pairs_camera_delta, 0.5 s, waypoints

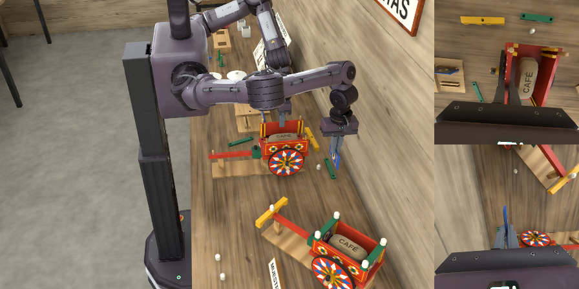R 397 15 1396, 5 78 62, -100 9 -2, 5. L 256 -86 1649, 5 78 62, 7 62 -78, 7. Base. Camera 1153, -5 -78 -62

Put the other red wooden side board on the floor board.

R: position x=+0 y=+0 z=+0 rotation rx=-0.3 ry=-0.3 rz=-0.2 grip=-4 | L: position x=+1 y=+6 z=+5 grip=-7 | base forward=+0 left=+0 turn_left=+0.0
